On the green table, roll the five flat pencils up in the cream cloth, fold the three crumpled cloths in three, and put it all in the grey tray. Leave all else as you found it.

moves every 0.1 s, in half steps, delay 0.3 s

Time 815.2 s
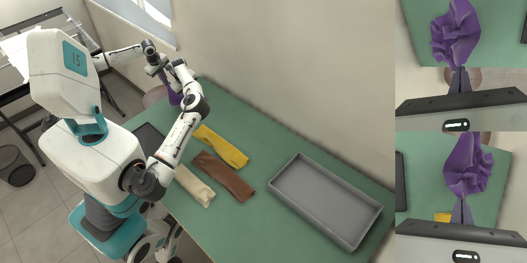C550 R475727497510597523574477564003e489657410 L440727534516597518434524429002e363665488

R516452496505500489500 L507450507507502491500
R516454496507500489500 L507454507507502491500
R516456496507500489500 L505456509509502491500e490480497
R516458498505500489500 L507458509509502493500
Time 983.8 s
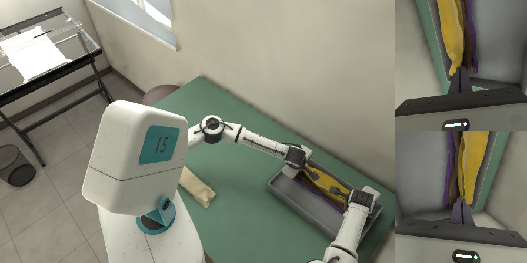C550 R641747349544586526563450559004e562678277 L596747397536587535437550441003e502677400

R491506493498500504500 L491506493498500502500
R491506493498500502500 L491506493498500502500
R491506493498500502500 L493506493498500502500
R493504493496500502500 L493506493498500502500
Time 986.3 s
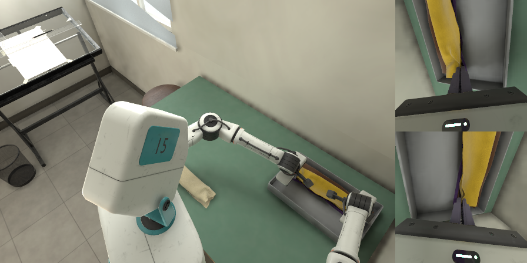C550 R636750344539590521566457562004e563678273 L589750391533589532435546440003e500677403

L500500500
L500500500502500498500
hold
L500500500500500500500
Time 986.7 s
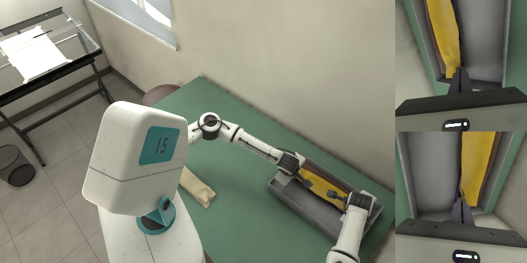C550 R636750344538590520566458562004e563678273 L588750391533589532435546439003e500677403

hold
hold
hold
R500500500500500500511 L500498500498500502511
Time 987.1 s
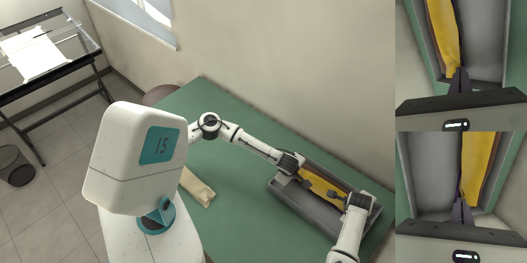C550 R636750344538590520566458562004e563678274 L588750391534588532436547440003e500677404

R500498500498500502519 L500498500498500502519
L502498500496500502500
R500498502498500502523 L502498500496500502523
R500498500498500502500 L500498500497500504500
R500498500498500502500 L500498500
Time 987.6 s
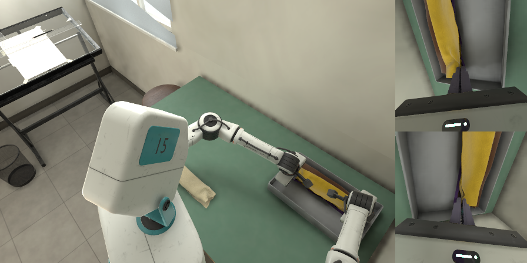C550 R636750344538591519567459562005e562678274 L588750391533589532435545439005e500677403

R498498500496500502500 L498498498496500502500
R496498497496500502500 L496498497497500504500
R493498493497500504500 L494498497497500504500
R493498491497500504500 L491496491497500504500
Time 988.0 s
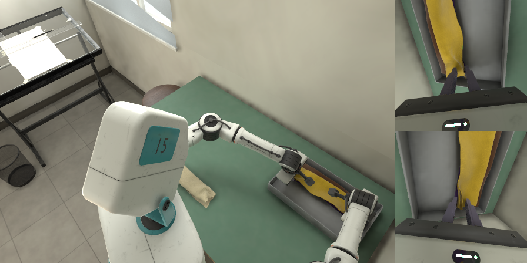C550 R636750344536591518567461563027e562678276 L588750391531591529434542438026e501677403

R491498491495500505500 L491496491495500505500
R491498489495500505500 L493496493495500505500
R491494493497500504500 L493492495497500504500
R491488495497500504500 L493486493
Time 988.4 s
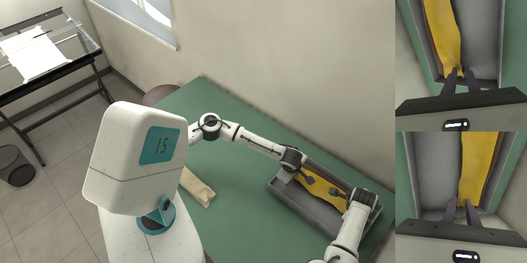C550 R634749343533593515568465564027e562678277 L587749389527593526432538437026e501677403

R491480495496500502500 L493480495498500502500
R492476497496500502500 L496476497496500502500
R490468499496500502500 L496470498492500503500
R484458502497500504503 L496464500490502501503
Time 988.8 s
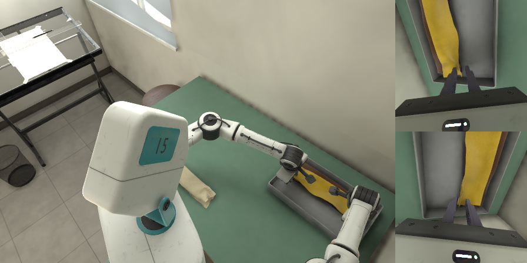C550 R632747341530595512569469565027e561676278 L585747388525594524431535436026e501676403

R480450504 L494456503488502499500
R481448508498500502500 L494454503488504497504
R485456508498500502500 L494462503490504497500
R489470505 L496474502492502499500e488482514
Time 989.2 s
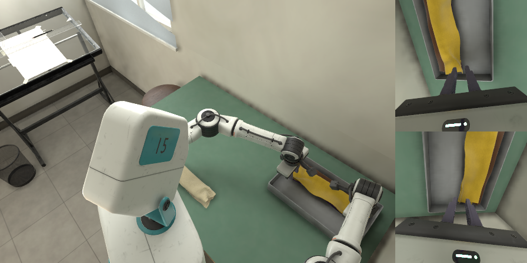C550 R629739341528595510570472566027e561672278 L584739388524595518430530435026e499673405

R494486501 L500488500e493486505
L500496500e500498500
L500502500500500500500
hold
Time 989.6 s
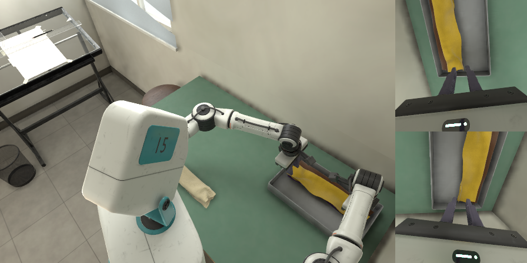C550 R626731343527596509570474566030e560667278 L583732388526596510430526434030e496670409

hold
hold
R489498507498500502500 L488498503500500502500
R474498515498500504503 L475494509498500504503
R456494523498498504500 L462490517497498506500
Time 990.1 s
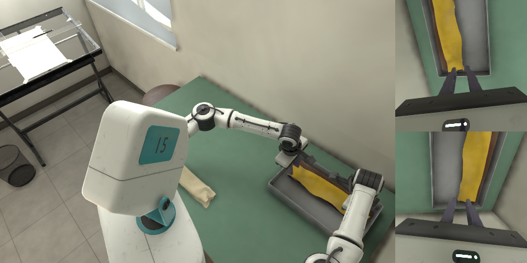C550 R626731342527596509570474566030e560667278 L583732388526596510430526434030e496670409

R443494527497498506505 L448490522497498508504
R435496532497498508500e491480511 L438492523495500509500
R429498533497498508505e493484511 L432494524495500511505
R425498531497500508500e493486509 L428498525497498510500
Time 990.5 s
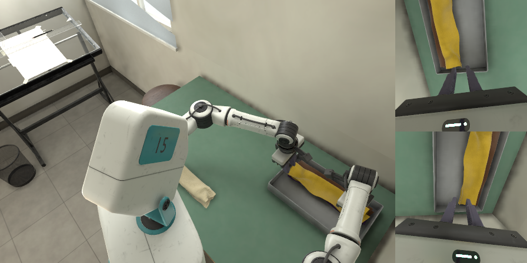C550 R621730346525597508571476567030e560666279 L578731390523597509429523433030e493669413

R421500528497500508500e495490507 L426500523497498508500
R415500528497498508500 L418500524497498508500
R407500529499498508504 L408500525497500510504
R399502528499500508500 L400502526497500510500e431498543
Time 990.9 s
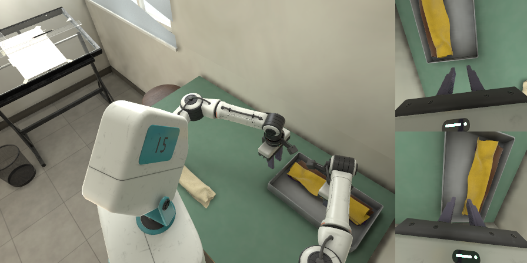C550 R605729353519598506571482568036e559662281 L564729395517598507428517432036e484668422

R394502525497500508500 L396502524497498510500e422498541
R392502523497498508500 L394502523497498510500e418502538
R392502523497498508503 L392502523497500508500e415504532
R392502523497500508500 L392504521497500508500
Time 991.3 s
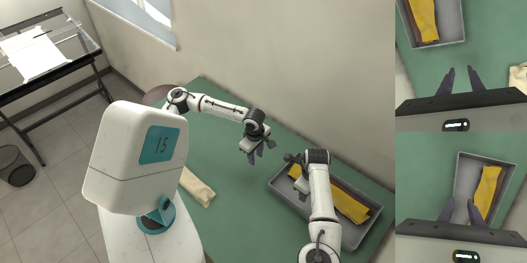C550 R585730359514599505572486568040e558660282 L544730401511599505428512432040e470668432

R392502523497500508500 L396504520497500508503
R400504520497500508500 L401504518497500508500
R403506518497500506500 L407504515497500506500
R405508517499500506500 L411508513497500506500
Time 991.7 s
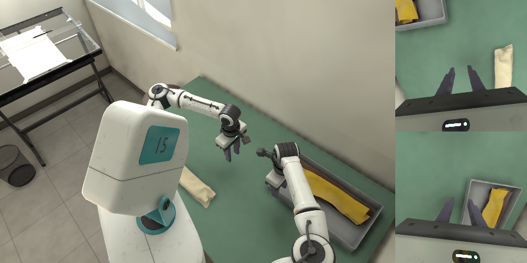C550 R561730364508600503572492569043e555658287 L520730406506600503428507431040e450669440

R403512518499500506500 L409514511497500506500
R401520516497500506500e474498539 L408522509497500506500
R399526514 L406526507497500504500
R403530514498498504500 L408530507497500504500
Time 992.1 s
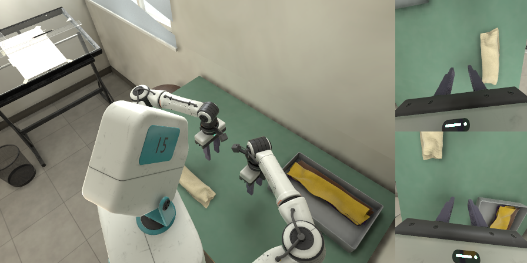C550 R539731368504600501572497569043e551657294 L499731409502600501428502431043e431672442

R405532513499498506500 L412532506497500504500
R417530510498500504500 L424530503
R430526508498500502500 L436526502498500504500
R450520506498500502500 L454518501
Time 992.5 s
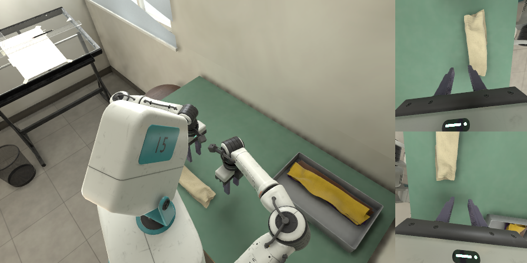C550 R516737372501600499572500569043e545658304 L478737411499600499428499431043e409677439

R468512504 L470512502e469510479
R484506502500500502500 L486506502e485510490
L496502500
hold
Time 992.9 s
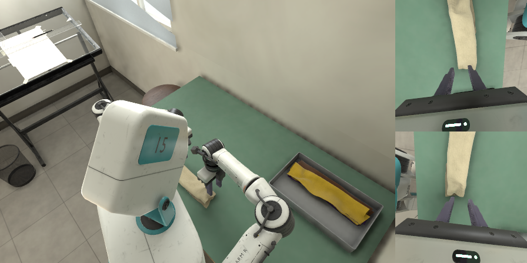C550 R501742374499600497572503569043e539661311 L464742412497600497428496431043e393679431

hold
R500506500 L500506502
R500514500 L498514504
R498524500498500502500 L497524504498500500500
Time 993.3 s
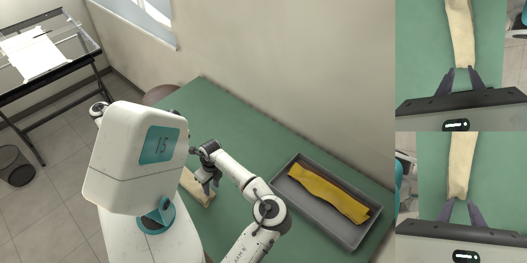C550 R499743374498600497572503569043e538661312 L462743412497600497428496431043e391681430

R498530502 L495530505
R500530502 L497530504
R500528500 L498528504
R498524500 L498524502
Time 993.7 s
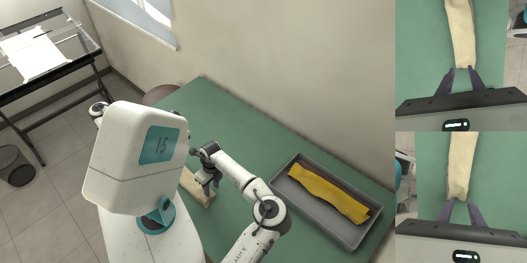C550 R499746374497600497572505569043e538663313 L462746413497600497428495431043e390681430

R498520500e504524502 L498520500
R500518500e506526499 L500518500500500500500
R502516500e504520500 L502516500
R502514500 L502512500
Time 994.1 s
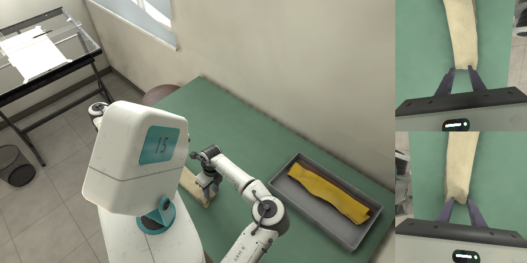C550 R498752374497600496572505569043e538667314 L461753413497600496428495431043e390680429

R500508500 L500508500
R500504500
hold
hold
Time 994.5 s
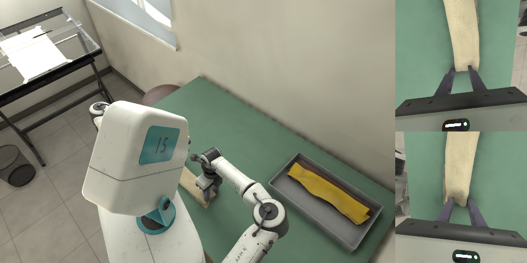C550 R498756374497600497572505569043e539671314 L461756413496600496428495431043e390680430

R500502500 L500502500
R500506500 L500506500
R500506500 L500508500
R500506500
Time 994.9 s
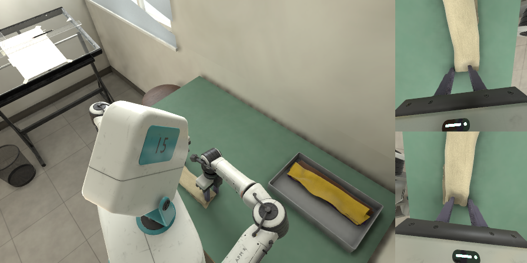C550 R499757374497600497572505569043e539671314 L461757413496600496428495431043e390680429

L500504500
R500504500
hold
hold
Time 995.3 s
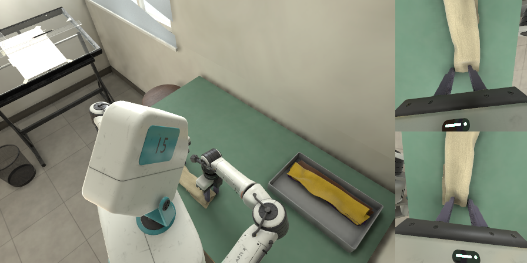C550 R499757374497600497572505569043e539672314 L461758413496600496428495431043e390680430

hold
R500504500500500500500
R500504500500500500497 L500502500500500500496
hold
R498502500500500500494 L500502500500500500494
hold
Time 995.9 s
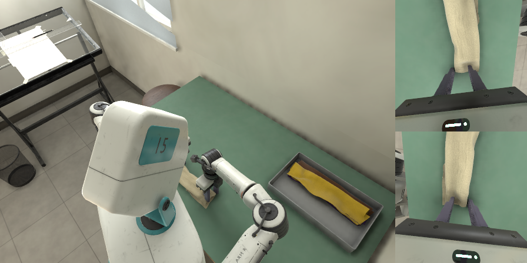C550 R499758374496600496572505569043e539672314 L461758413497600496428495431043e390680430

R500504500500500498497 L500502500500500500497
R500502500500500498495 L500502500500500500495
hold
hold
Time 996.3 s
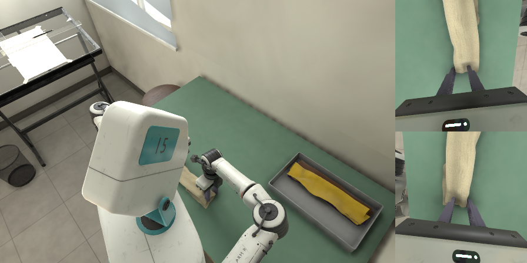C550 R498758374496600496572506569037e539672314 L461758413496600496428495431037e390680430

hold
R500502502500500500496 L500502500500500500496
hold
hold
hold
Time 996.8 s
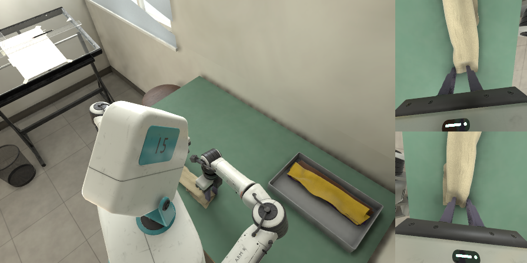C550 R498758374496600496572505569032e539672314 L461758413496600496428495431032e390680430

R500502502502500500497 L502502500500500500496
hold
R500502500500500500497
hold
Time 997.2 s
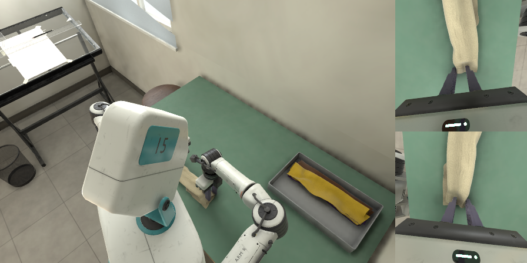C550 R498758374496600496572506570028e539672314 L461758413496600496428494431028e390680430

R502504502500502498497 L500502500502500500496
hold
hold
hold
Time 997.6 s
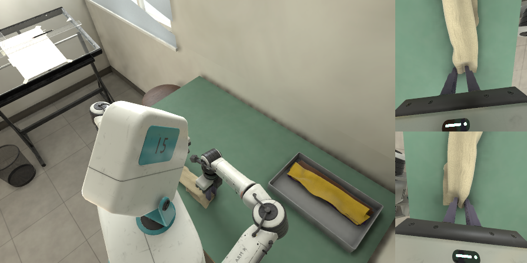C550 R498758374496600496572506570023e539672314 L461758413496600496428494431025e391680430

R500504502502500500497 L502502500500500500497
L502502500500500500497
L502504502500500498497
hold
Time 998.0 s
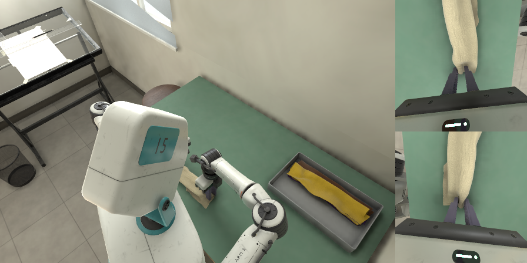C550 R498758374496600496572506569020e539672314 L461758413496600497428495431021e391680430

R500504500500500500496 L500502502500500500497
hold
L502504500
hold
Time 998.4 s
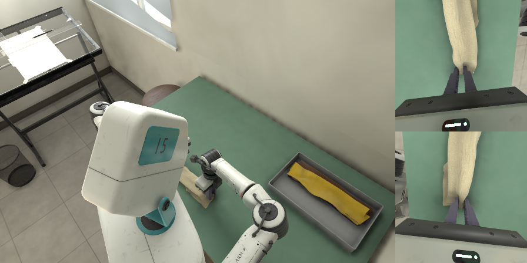C550 R498758374496600497572505569018e539672314 L461758413496600496428495431015e390680430

R500504500498500498495 L500504500500500500497
hold
hold
hold
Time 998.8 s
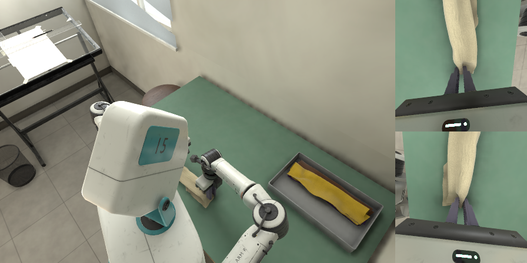C550 R498757374496600497572505569015e539672314 L461758413496600496428494431013e391680430

R498504498500500500497 L500504500500498500497
hold
R500504498500498500497 L500504500500500500497
hold
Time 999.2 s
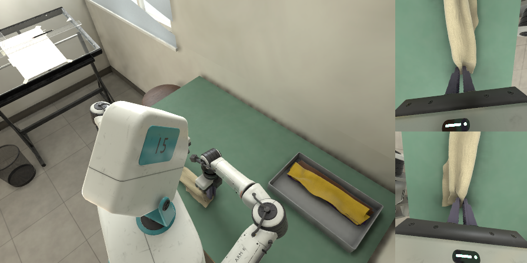C550 R498757374496600496572505569011e538672314 L461758413496600496428494431010e391680430

hold
hold
hold
L498504500500500500504
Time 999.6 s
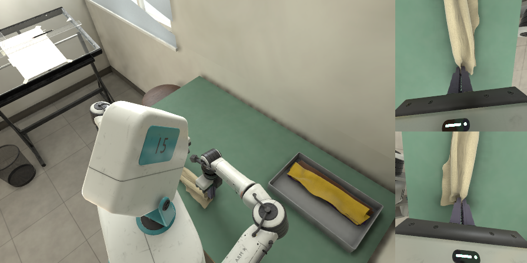C550 R498757374496600497572505569003e539672314 L461758413496600496428495431004e391680430

hold
hold
hold
hold
